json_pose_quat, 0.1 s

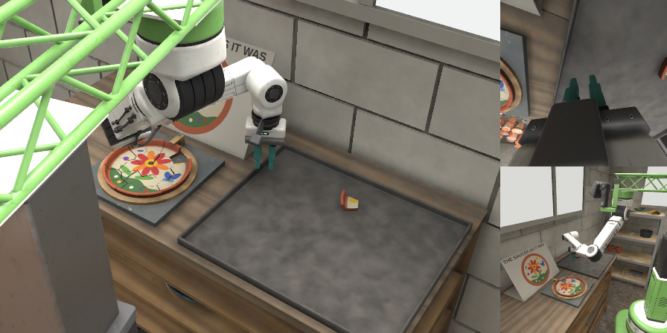R 696 -21 946, 0 0 -100, 27 -96 -1, 23. Base. Camera -504 -438 1970, 72 27 -63, 36 -93 1
{"arm": {"position": [0.696, -0.021, 0.946], "rotation": [0.002, -0.990, -0.138, 0.002], "gripper": 0.023}, "base": [0.000, 0.000, 0.000]}

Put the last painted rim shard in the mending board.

{"arm": {"position": [0.701, -0.082, 0.944], "rotation": [-0.050, -0.991, -0.121, -0.007]}}
